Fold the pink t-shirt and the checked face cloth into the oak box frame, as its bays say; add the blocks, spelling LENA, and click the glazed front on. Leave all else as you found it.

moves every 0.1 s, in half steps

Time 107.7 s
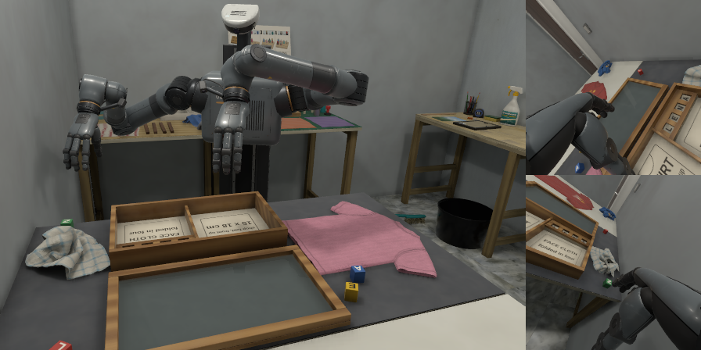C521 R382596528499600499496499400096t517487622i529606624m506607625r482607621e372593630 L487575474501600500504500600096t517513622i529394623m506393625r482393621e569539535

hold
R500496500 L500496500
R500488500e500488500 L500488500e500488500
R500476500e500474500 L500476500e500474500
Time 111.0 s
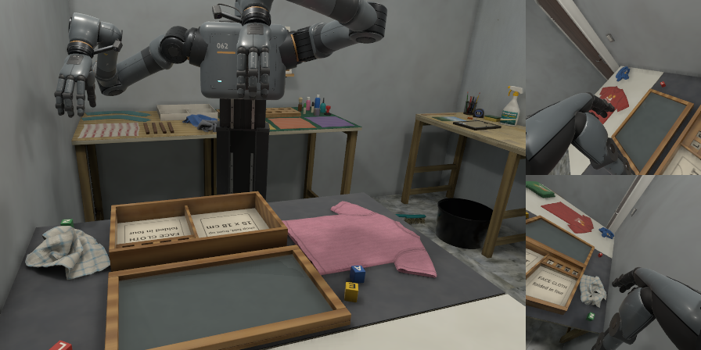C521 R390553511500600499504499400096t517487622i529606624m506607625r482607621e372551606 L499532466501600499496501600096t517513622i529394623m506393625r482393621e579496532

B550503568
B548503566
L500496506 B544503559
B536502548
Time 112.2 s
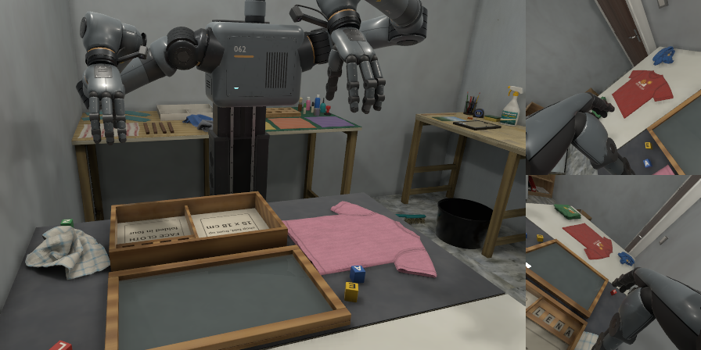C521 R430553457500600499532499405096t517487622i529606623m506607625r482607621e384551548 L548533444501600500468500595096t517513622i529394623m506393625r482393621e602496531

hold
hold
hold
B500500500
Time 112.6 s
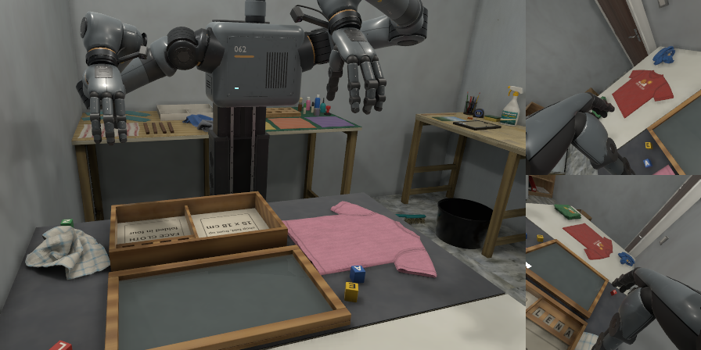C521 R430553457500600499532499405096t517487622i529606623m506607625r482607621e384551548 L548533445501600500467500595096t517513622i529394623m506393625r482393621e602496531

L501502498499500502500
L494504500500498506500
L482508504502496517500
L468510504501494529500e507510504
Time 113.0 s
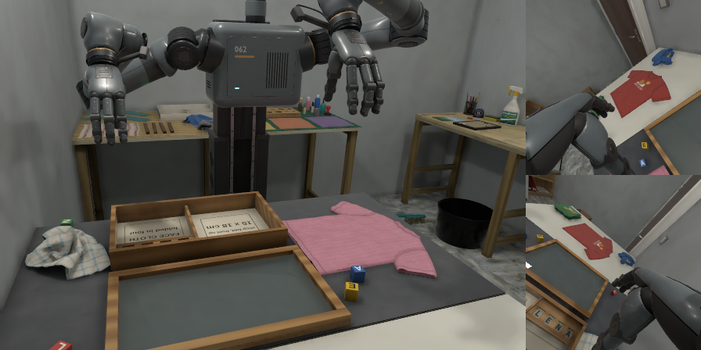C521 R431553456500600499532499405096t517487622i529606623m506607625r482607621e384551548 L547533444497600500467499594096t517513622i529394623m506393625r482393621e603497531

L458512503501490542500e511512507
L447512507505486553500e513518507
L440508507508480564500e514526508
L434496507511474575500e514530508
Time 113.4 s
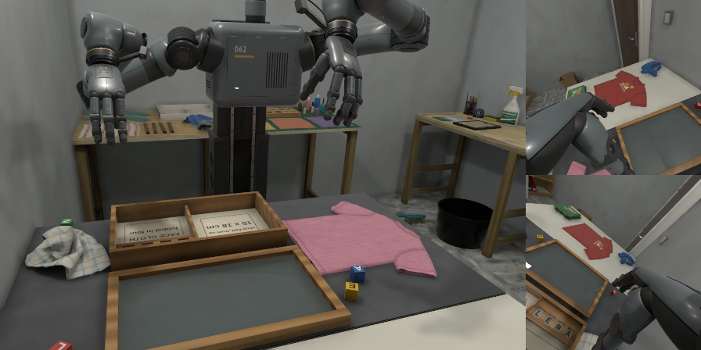C521 R431553457500600499532499405096t517487622i529606623m506607625r482607621e384551548 L534536446458591501460481590096t517513622i529394623m506393625r482393621e605501532

L433484505517466585500e519534513
L439470503525460595500e517534513
L452456496533454604500e519540515
L471444484541446612500e522544520
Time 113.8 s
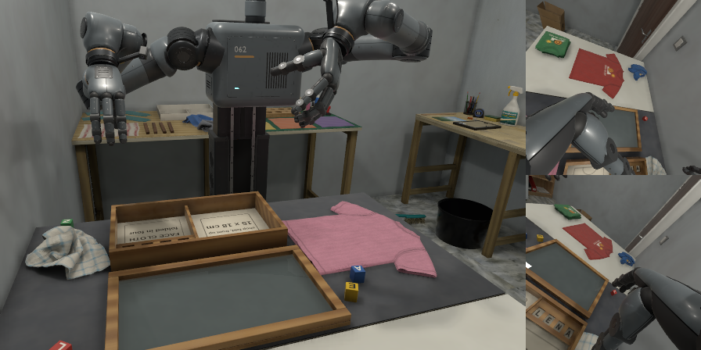C521 R430553457500600499532499405096t517487622i529606623m506607625r482607621e384551548 L518528446410544493464439570096t517513622i529394623m506393625r482393621e609508535

L495436472549440619500e523542523
L527438460559438623500e521546524
L560448445568436627500e521548530
L593466436573434631500e518548527
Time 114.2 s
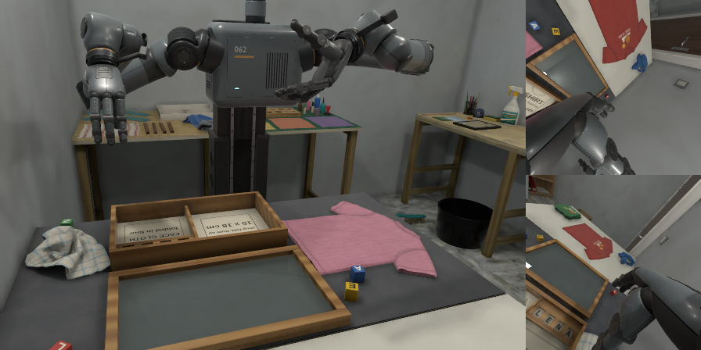C521 R431554457500600499532499405096t517487622i529606623m506607625r482607621e384551548 L521515438412478457507406533096t517513622i529394623m506393625r482393621e613517540

L621492433577432632500e518548534
L645526437580432635500e517546536
L659562447580432635500
L663598460579430632500
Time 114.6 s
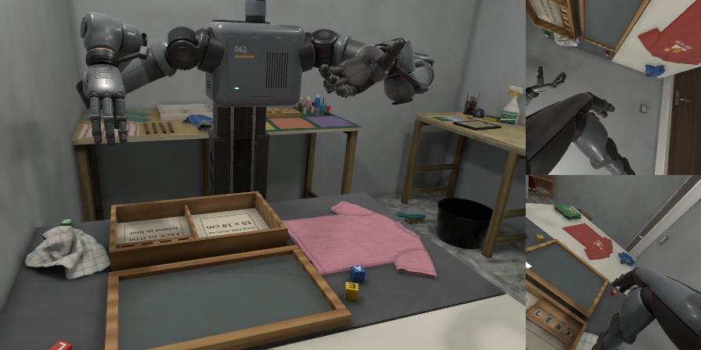C521 R431553457500600499532499405096t517487622i529606623m506607625r482607621e384551548 L555517421494471404587452509096t517513622i529394623m506393625r482393621e617526547

L658624480575428630500
L646646503571426624500
L632662524565426616500
L612666544561426607500e507532537
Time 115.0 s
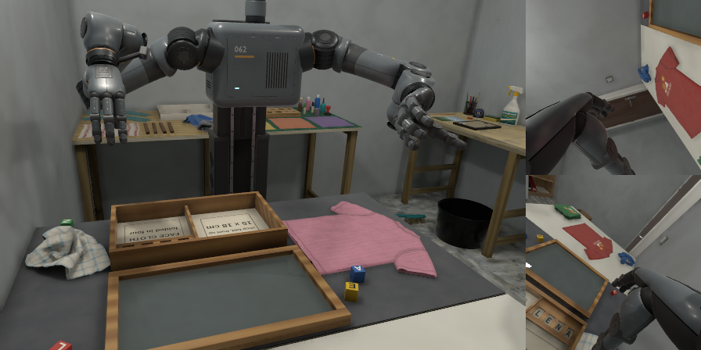C521 R431553457500600499532499405096t517487622i529606623m506607625r482607621e384551548 L589550421541543419581523553096t517513622i529394623m506393625r482393621e619535555

L593660562555426597500e507522535
L578648572550426586500e506518531
L563632576545430572500e505518528
L548612577540436560500e504516526
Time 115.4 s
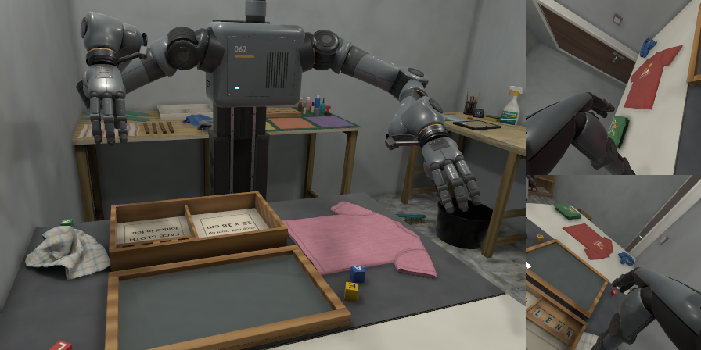C521 R431553457500600499532499405096t517487622i529606623m506607625r482607621e384551548 L606584437528590466520529594096t517513622i529394623m506393625r482393621e620539562

L536596574535442548500e503512521
L526578565529450539500
L517560554523460529500
L510542542518470519500
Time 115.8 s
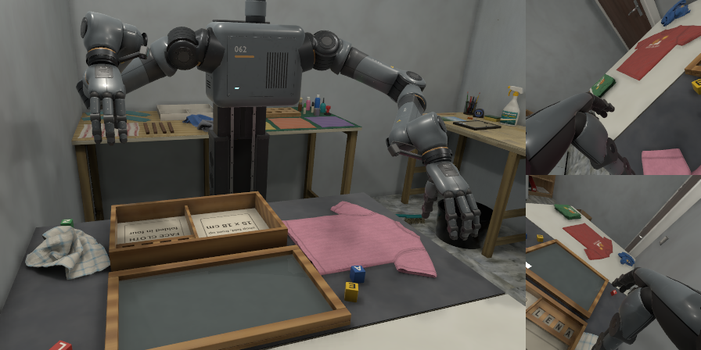C521 R431553457500600499532499405096t517487622i529606623m506607625r482607621e384551548 L611600451507599492480510597096t517513622i529394623m506393625r482393621e621542567

L507528529513480512500
L503512513507490506500
L501504504
hold
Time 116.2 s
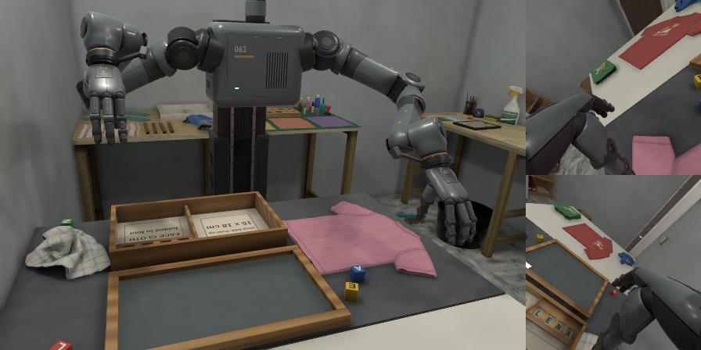C521 R431553457500600499532499405096t517487622i529606623m506607625r482607621e384551548 L612606457500600500467500594096t517513622i529394623m506393625r482393621e621543568

hold
hold
Re513522491
Re530546481
Re540556473
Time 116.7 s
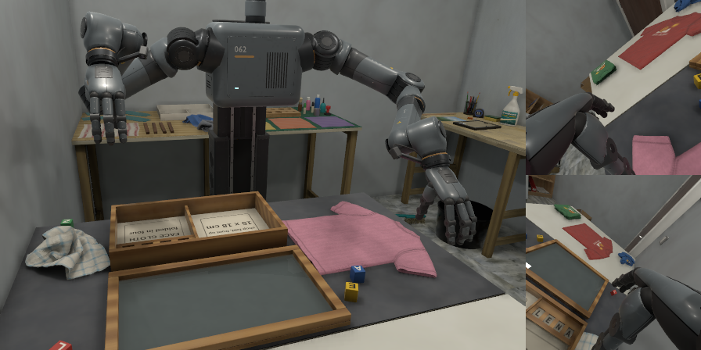C521 R430553457500600499532499405096t517487622i529606623m506607625r482607621e387556546 L612606457500600500467500594096t517513622i529394623m506393625r482393621e621542568

Re543554472
R512502501t500506502i499494501m500494500r501494500e533540476
R527506501t500511502i499489501m500488500r501488500e517516484
R541508502t500512501i499489501m500488500r501488500
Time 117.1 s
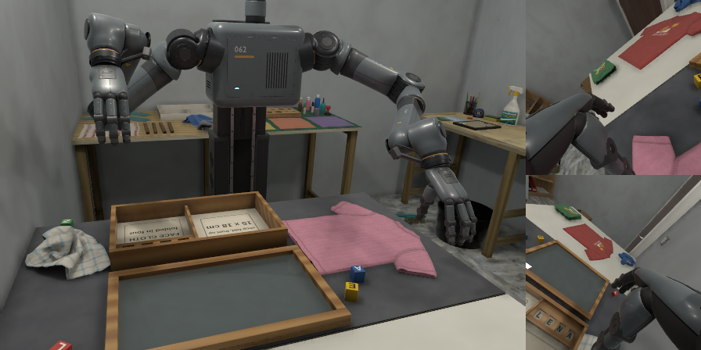C521 R433554457500600499532499405092t517492623i528599625m506601625r483601621e394564541 L612606457500600500467500595096t517513622i529394623m506393625r482393621e621543568

R549512503t500512500i499488500m500488500r501489500
R553514502t500510500i499488500m500488500r501488500e565556463
R552512499t500511500i499489500m500488500r501488500e649608438
R556512500t500513500i499489500m500488500r501488500e664596444
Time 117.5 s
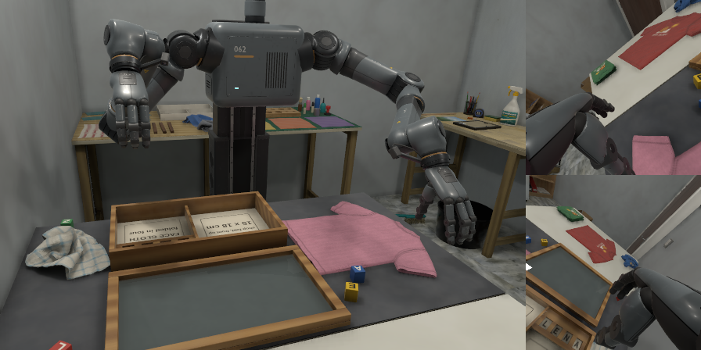C521 R443557457500600499532499405062t517507624i527585625m506586625r484585621e408575534 L612605457500600500467500595096t517513622i529394623m506393625r482393621e621543568

R557514503502498501500t500511500i499488500m500488500r501488500e621554466
R557514505t500510500i499488500m500488500r501488500e574528484
R567520505t500509500i499495500m500490500r501493500e545516495
R580526502t500509500i499494500m500495500r500495500e526510503
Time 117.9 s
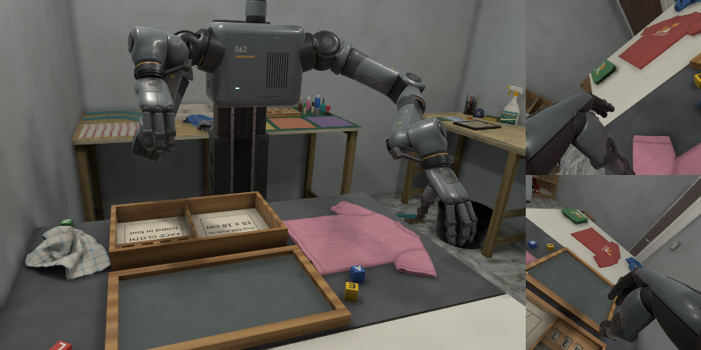C521 R457560457500600499532499405036t517519624i526572625m506571625r485572621e427583529 L612606457500600500467500594096t517513622i529394623m506393625r482393621e621543568

R589532501t500501499i500496499r500497500
R591532501t501510498i499490498m500496499
R590532503t500501500i500499500m500499500
R586534502t500509498i500496499m500497499
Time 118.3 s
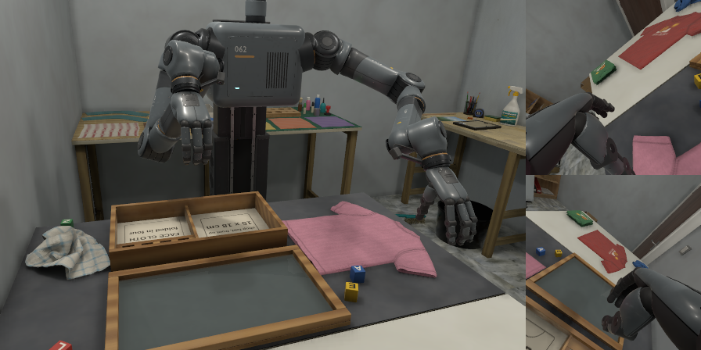C521 R476567457500600500532500405022t518527623i525565624m506567624r485569621e431585529 L612606457500600500467500594096t517513622i529394623m506393625r482393621e621543568

R586536502t499498501i500503501m500501500
R586536502
R586538502i500503501
R585538500
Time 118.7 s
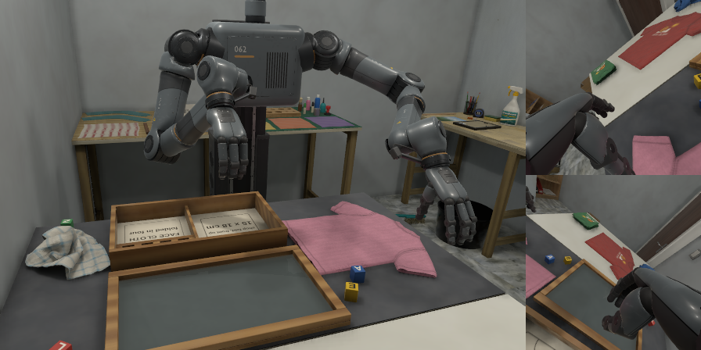C521 R495575458500600500532500405025t517526624i525567625m506568624r485569621e437585528 L612606457500600500467500594096t517513622i529394623m506393625r482393621e621543568

R583538499
R582540501
R582542501
R581542499
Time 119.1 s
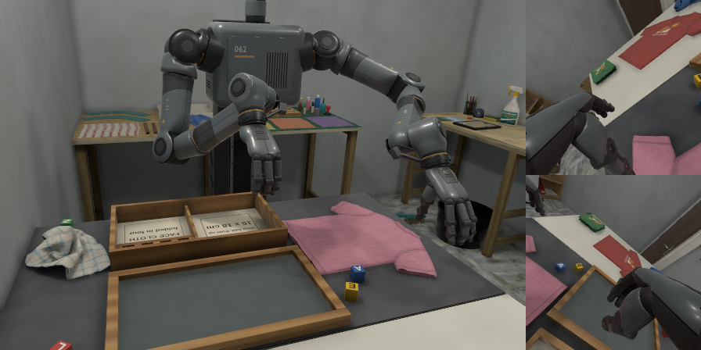C521 R510583457500600500532500405026t517526624i525568625m506568624r485569621e445585526 L612606457500600500467500594096t517513622i529394623m506393625r482393621e621543568

R581544499e523492475
R581548499e516488469
R577552498e522488473
R577552500e523484469
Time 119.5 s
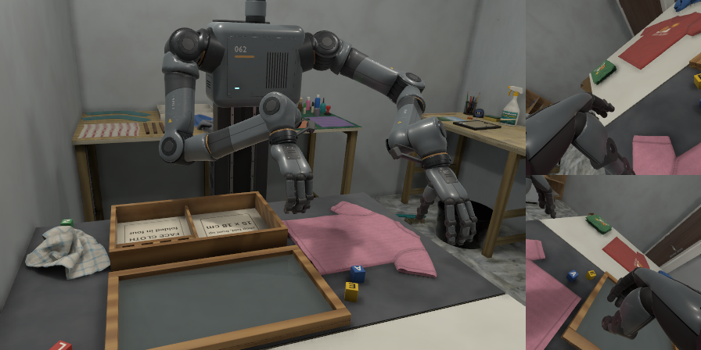C521 R528593457500600500532500405026t517526624i525568625m506568624r485569621e450583520 L612606457500600500467500594096t517513622i529394623m506393625r482393621e621543568

R577552500e519478458
R573554497e524474457 L500500500
R567554495e525474459
R559546497e529478468
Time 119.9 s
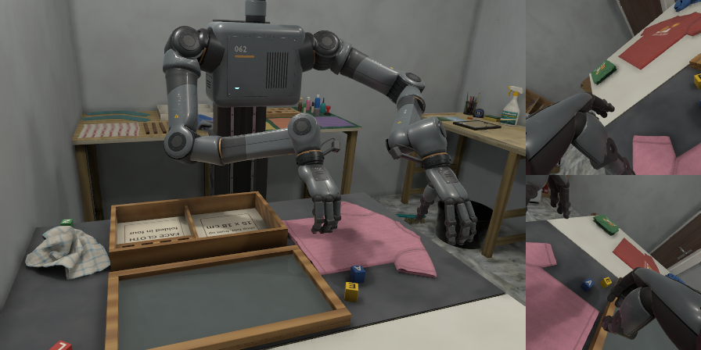C521 R546606456500600500532500405026t517526624i525568625m506568624r485569621e456578511 L612606457500600500467500594096t517513622i529394623m506393625r482393621e621543568

R544536497e523480475
R531524500e514482479
R515512500e506488485
Re502496494
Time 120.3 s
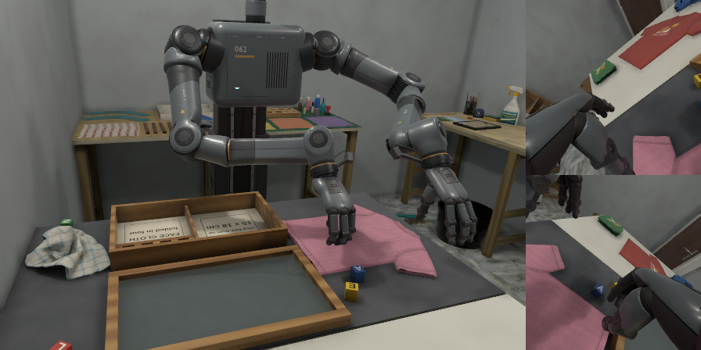C521 R554612455500600500532500405026t517526624i525568625m506568624r485569621e460574507 L612606457500600500467500594096t517513622i529394623m506393625r482393621e621543568

hold
hold
R500502500 L500504500t500497501i500503501m500503500r500503500
R500506500 L500508500t500492502i499508501m500509500r501509500
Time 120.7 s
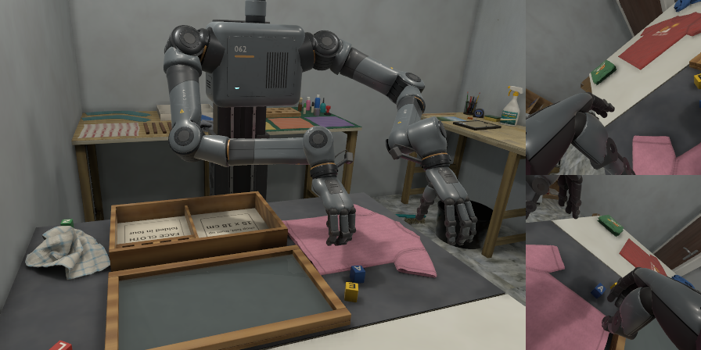C521 R554612455500600500532500405026t517526624i525568625m506568624r485569621e459574507 L612606457500600500467500594096t517512622i529395624m506394625r482394621e620543568

R500510500 L498512501t500489501i499511501m500512500r501512500
R498510499 L498516501t500489501i499512500m500512500r501512500
R498512499 L498518501t500489500i499511500m500512500r501512500
R499516498 L498520501t500489500i499512500m500512500r501512500
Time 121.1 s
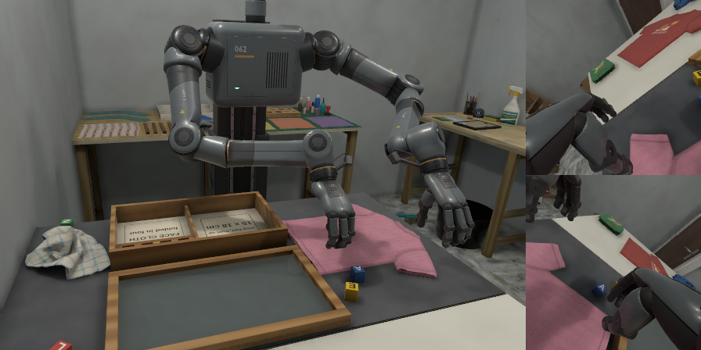C521 R554614455500600500532500405026t517526624i525568625m506568624r485569621e459575507 L611609457500600500467500595074t517499624i528409625m506408625r483409621e620544568

R501516498 L498522501t500489500i499512500m500512500r501512500
R500514500 L498522501t500489500i499511500m500512500r501512500
R498514499 L498522501t500490500i499511500m500512500r501511500
R498516499 L498522501t500490500i500505500m500505500r500505500
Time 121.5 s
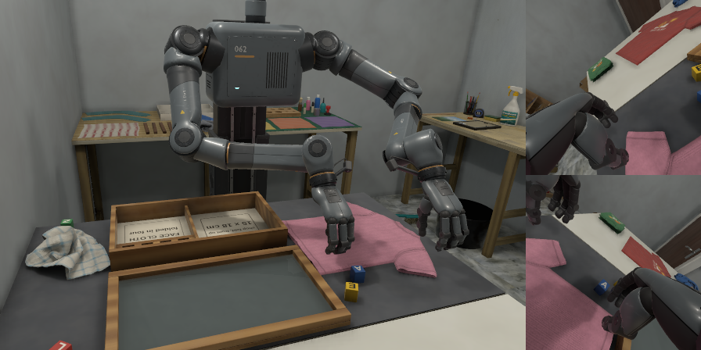C521 R554618455500600500532500405026t517526624i525568625m506568624r485569621e459575508 L611614457500600500467500595046t517486624i526424625m506423625r485424621e619547567

R499516498 L498520501t500497500r500504500e499504498
R501514498 L498520501t500495499i500505499m500503499
R501514498 L498520501t500499500i500502500m500503500
R500514500 L498522501t500496500i500502500m500501500
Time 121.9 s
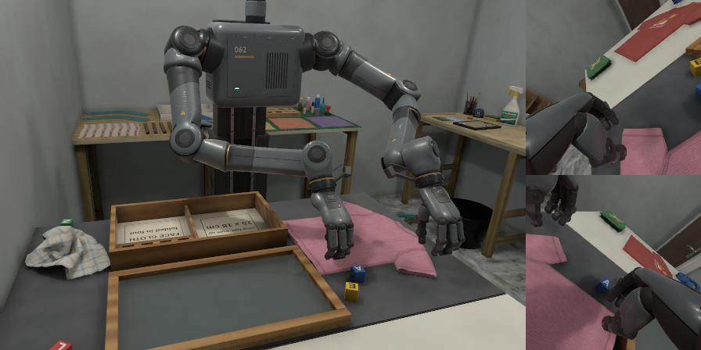C521 R554621454500600500532500405026t517526624i525568625m506568624r485569621e460576508 L610619457500600500467500595035t517480623i526429624m506428624r485427621e618548567

R498516499 L498522501500502500500t501487498i500506499m500503500
R498516499 L498522501t500499500i500499500m500501500
R498516499 L498522501i500498500m500500501
R500514500 L498522501t499506501m500499500
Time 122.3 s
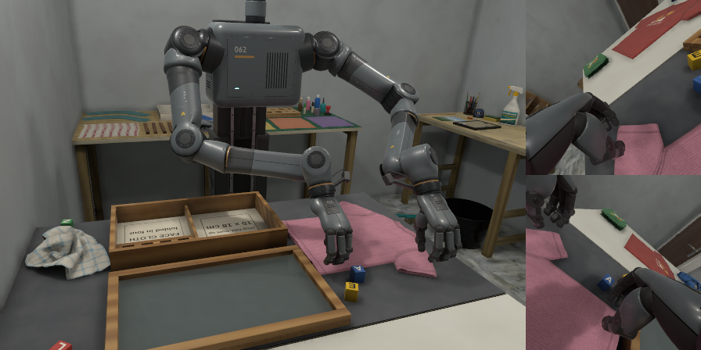C521 R553624454500600500532500405026t517526624i525568625m506568624r485569621e460576509 L610623458500600500468500595030t517476623i526429624m506429625r485428621e617551567

R500514500 L496522501
R498516499 L498520501
R499514498 L498520501
R501512498 L498518501
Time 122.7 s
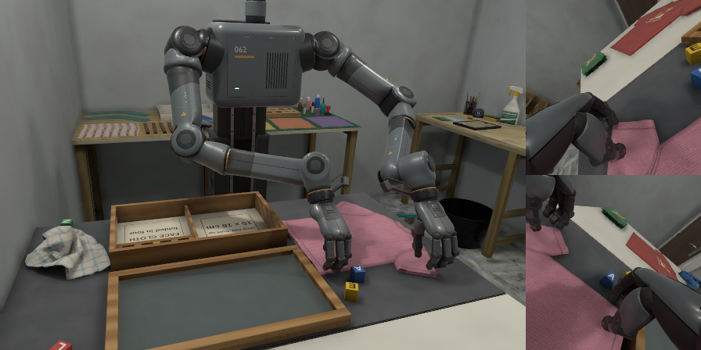C521 R553628454500600500532500405026t517526624i525568625m506568624r485569621e460577509 L609628458500600500468500595034t517478624i526428624m506428624r485428621e615553566

R500508500 L498514501
R500506500 L500508500
R500504500 L500504500
hold
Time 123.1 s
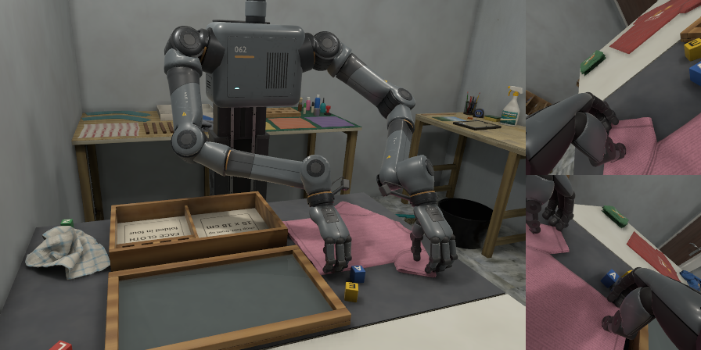C521 R553629454500600500532500405026t517526624i525568625m506568624r485569621e460577510 L609630458500600500468500595034t517478624i526428624m506428624r485428621e614554566

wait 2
R500502500 L500502500
R500504500 L500504500
R500506500 L500506500
L500506500
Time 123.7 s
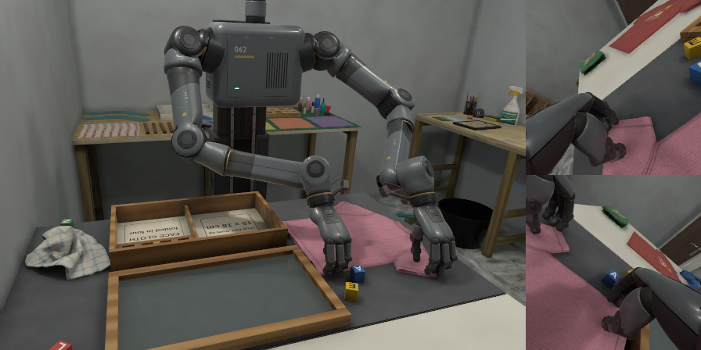C521 R553630454500600500532500405026t516525624i525568625m506568624r485569621e460577510 L609631458500600500468500595034t517478624i526428624m506428624r485428621e614555566

R498506499
Rt501500500
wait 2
Ri500501500 L500504500
L500506500
Lt500501500
R500506500
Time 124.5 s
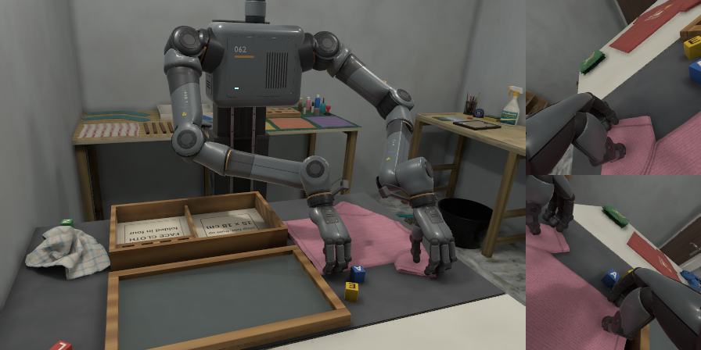C521 R553630454501600500532500405026t516526624i525568625m506568624r485569621e460577510 L609631458500600500468500595034t517478624i526428624m506428624r485428621e614555566

Rt501500500
hold
Rt501503500i500497500m500498500r500497500 Lt500498500i500502500m500502500r500503500
R499506502t500505500i500495500m500496500r500495500 L499504502t500495500i500504500m500504500r500505500
R497504503r500495500 L498504506m500504500r500505500
R497504503t501505500i500495500m500496500r500494500 L498504506t500495500i500504500m500505500r500505500
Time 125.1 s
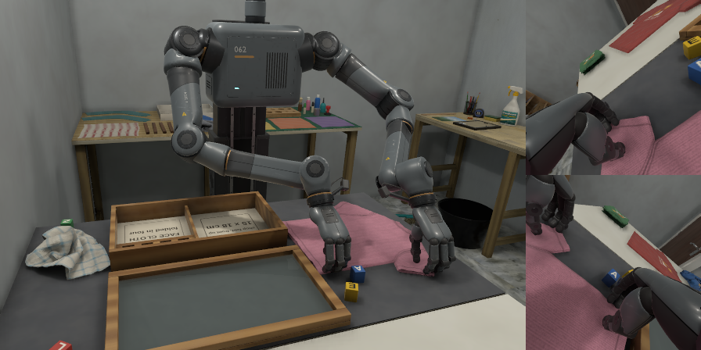C521 R553630454501600500532500405020t516528624i525564625m506565624r486564621e460577510 L609631458500600500468500595028t516475624i526430624m506431624r486432621e614555566

R498506501t501505500i500495500m500496500r500494500 L498504506t500495500i500504500m500505500r500505500
R498506501t500505500i500495500m500496500r500494500 L498504506i500504500m500505500r500505500
R497506503t500505500i499494500m500496501r501494500 L498504506t500496500i500504500m500505500r500505500
R499506504t500506500i499494500m500496501r501494500 L499504504t500496500i500504500m500505500r500505500
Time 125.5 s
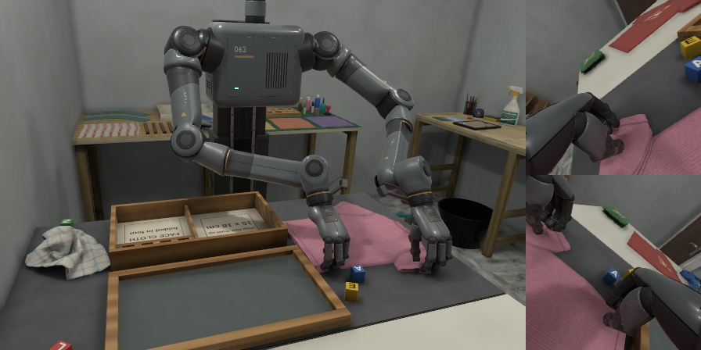C521 R553630455501600500532500405011t516532624i525559625m506561625r487557621e460577510 L609631460500600500468500595018t516470624i525435625m506437624r486438621e614555568

R498506501t501506500i499494500m500495500r501494500 L499504504t500496500i500504500m500505500r500505500
R498506501t501507500i499494500m500494500r501494500 L498504506t500496500i500505500m500505500r500506500
R497506503t501507499i499493499m500494499r501494499 L500504506t501495500i500505500m500505500r500506500
R497506503t500508499m500494499 L500504506t501495500i500505500m500505500r501506500
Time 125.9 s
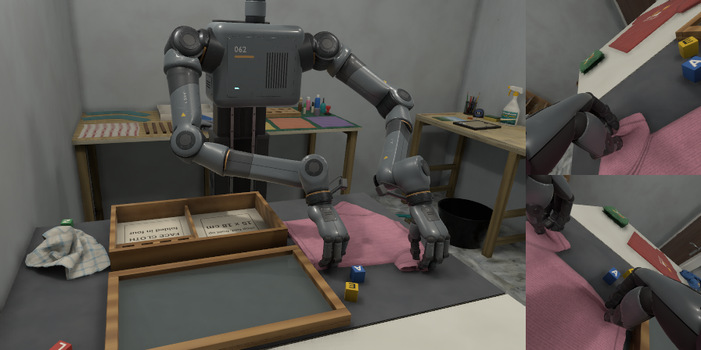C521 R553630456501600500532500405000t516537624i524552626m506554625r487550621e459578511 L608631461500600500468500595008t516466624i525440625m506443625r487444621e615555569

R497506503t500508499m500494499 L500504506t500495500i500505500m500505500r501506500
Rt500503499i500497499m500495500r500499500 Lt500495500i500505500m500505500r501506500
Rt501509497i499494498m500498499 Lt500495500i499505500m500505500
Rt502519493i499487495m500495497 Lt500494500i499506500m500506500
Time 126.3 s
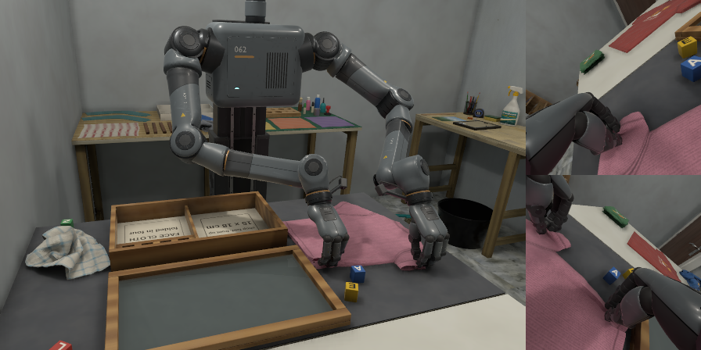C521 R552630456501600500532499405000t516537625i524552625m506551625r487548621e459578511 L608631461500600500468500595000t517462624i524444625m506447625r487451622e615555569

Rt504530488i499483493m500493496 Lt500493499i499506499
Rt505532486i498481492m500492496 Lt500495499m500503499
Lt502484495i499509497m500506497
Rt505531486 Lt503473490i499515494m500509495
Lt504467485i498519492m500511494
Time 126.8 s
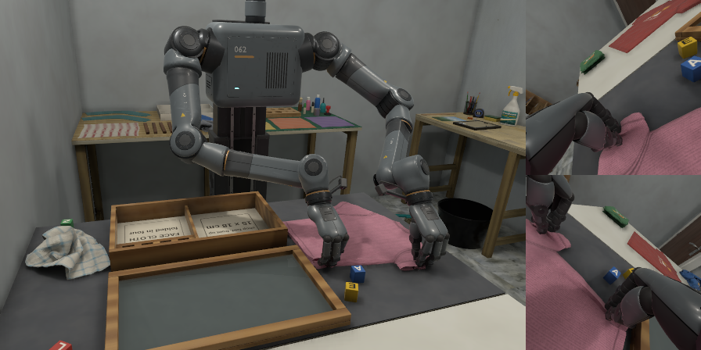C521 R552630457501600500532499405000t515539624i524550625m506551625r487548621e459578511 L608631461500600500468500595000t516462625i524447626m506449626r487452621e615555569

hold
hold
R498504499 L499500502500500500500
R498500499498500499500 L499492504498500499500
R498498501496500499500 L498482506496500499500
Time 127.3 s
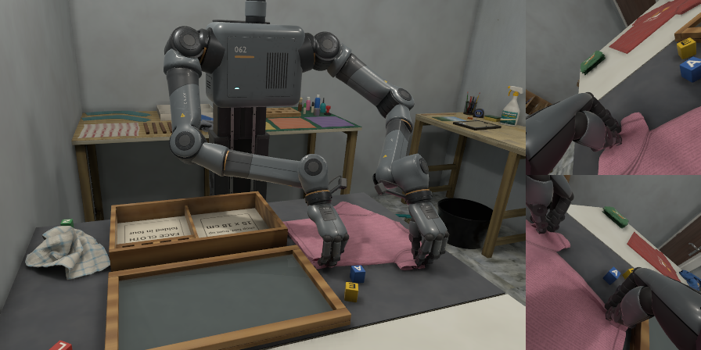C521 R552629456501600499532499405000t515539624i524550625m506551625r487548621e459578511 L608630462500600499468501595000t516461625i524447626m506449626r487452621e615555570

R497494503494500498500 L497472510494500498500
R497490505492500498500 L496468514492500498500e512486524
R497488505492500498500 L495468517492500498500e512486526
R498488506490500497500 L493470519491500496500e511488530
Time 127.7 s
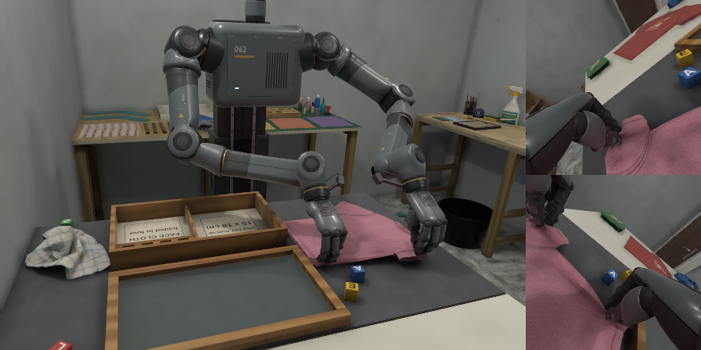C521 R552627457502600493532493406000t515539624i524550625m506551625r487548621e457579512 L607623465502600493468507595000t516461625i524447626m506449626r487452621e617552575

R498492508490500497500 L492476523491500496500e508494533
R497494510491500496500 L491478525490500497500
R496494509489500495500 L490480529488500497500
R496492509488500497500 L490482530488500497500
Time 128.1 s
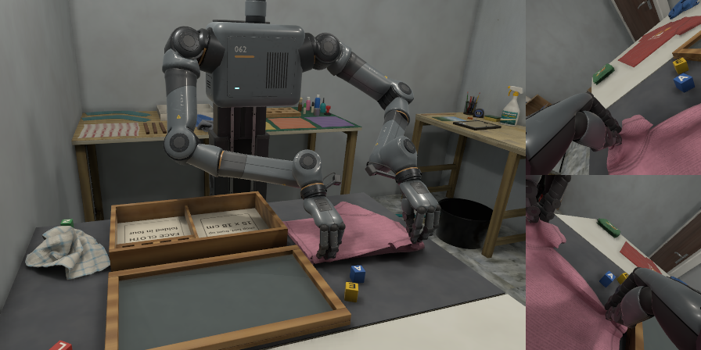C521 R552626459505599486532486406000t515539624i524550625m506551625r487548621e454580514 L605619469505599486469515594000t516461625i524447626m506449626r487452621e619551583

R496494509488500497500e485502500 L489486534489500495500
R497496510489500495500 L489488534489500495500
R497498510491500496500 L489490532490500497500
R496498509492500498500 L493494527492500498500
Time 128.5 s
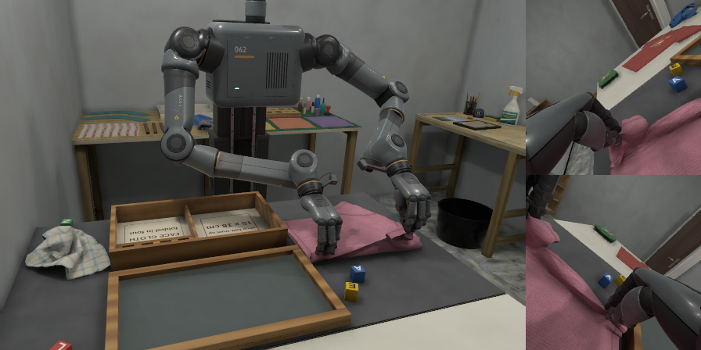C521 R551625461508597479531477408000t515539624i524549625m506551625r487548621e451581514 L603616476507597478469523592000t516461625i524447626m506449626r487452621e619552592

R496498507494500498500 L492498521494500498500
R499500504496500499500 L495500511
hold
hold
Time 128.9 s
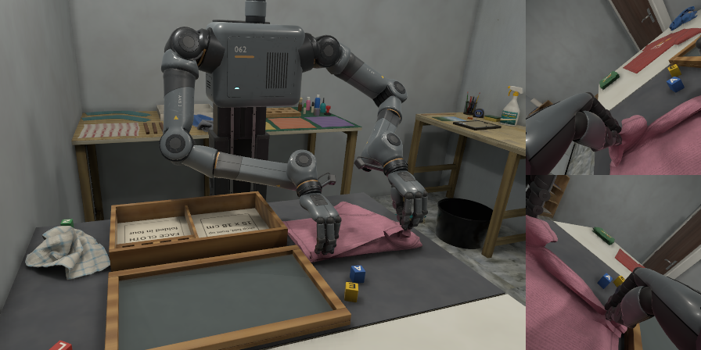C521 R551625461508597475531474409000t515539624i524549625m506551625r487548621e450581515 L602616479508597475469526592000t516461625i524447626m506449626r487452621e618552596

L500500500
hold
hold
R498500501 L499500504498500499500
R497500503496500499500 L499500512497500497500
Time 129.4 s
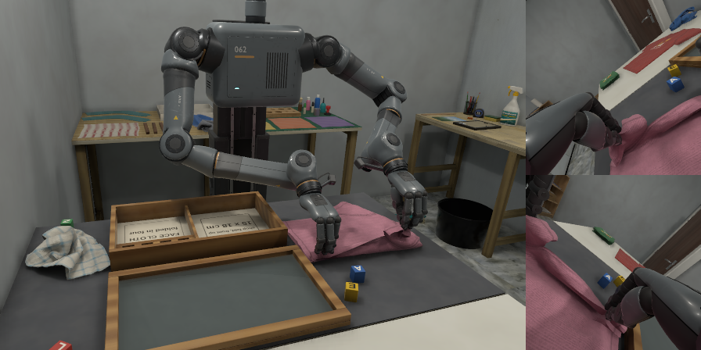C521 R550625461508597475531474409000t515539624i524549625m506551625r487548621e450581515 L602616479508596475469527591000t516461625i524447626m506449626r487452621e618552596

R496500507492500498500 L496502522495500497500
R495500511491500496500 L496504530490500497500e491502533
R494500513489500495500 L493506535488500497500e487504540
R494500513488500497500 L492508539489500495500
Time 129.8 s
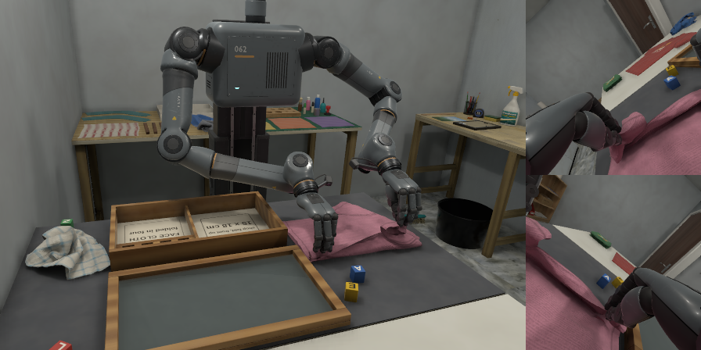C521 R550625464511594468530466411000t515539624i524549625m506551625r487548621e448582517 L601616486511594468470534589000t516461625i524447626m506449626r487452621e616553603

R494502513488500497500 L492508537487500494500
R494502513487500494500 L492510537486500496500
R494502513487500494500 L491514535488500497500
R495502511489500495500 L489516532488498497500e471518540
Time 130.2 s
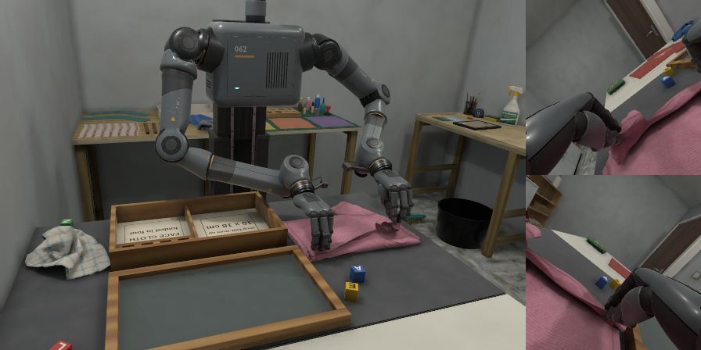C521 R549625466514590459529457414000t515539624i524549625m506551625r487548621e446582519 L599618493513590459471543586000t516461625i524447626m506449626r487452621e610556614

R497506512490500497500 L490520530489498495500
R497508512490500497500 L490526530491500496500
R497506512491500496500 L492528529490500497500
R496506509491500496500 L493528525490500497500
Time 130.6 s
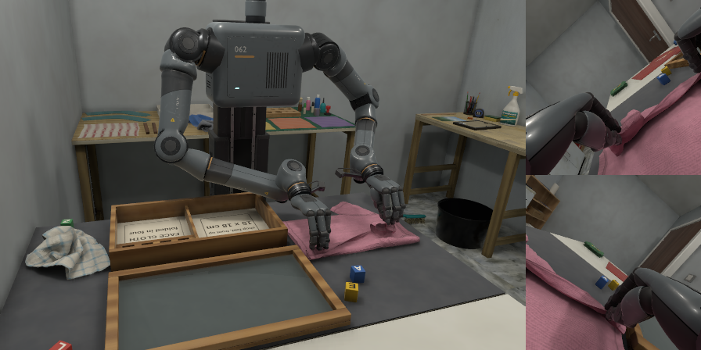C521 R548626468516587453528450418000t515539624i524549625m506551625r487548621e445583520 L597624499516587453472550582000t516461625i524447626m506449626r487452621e603561621

R496506507492500498500 L493524519493500496500
R497506505494500498500 L494518513
R499504502 L497512510498500499500
R500502500
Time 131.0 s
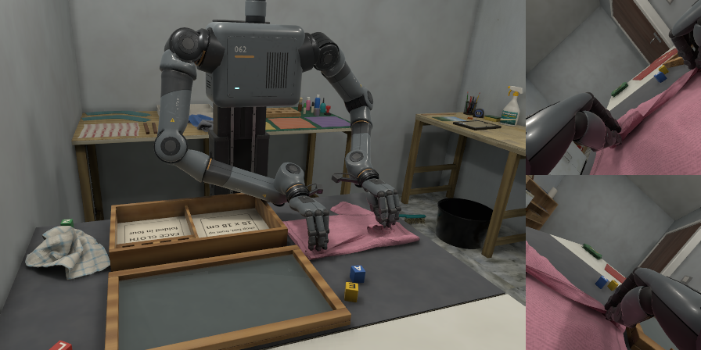C521 R548627469517585450527447420000t515539624i524549625m506551625r487548621e444584521 L596627502517585450473553580000t516461625i524447626m506449626r487452621e599563624

hold
hold
R500500500502500501500t505530487i499484493 L500498500502500501500t504469486i498518492
R499500502505500503500t504518492i500495498m500499498r499506501 L499498502506500502500t503481492i499509496m500502497r499493501
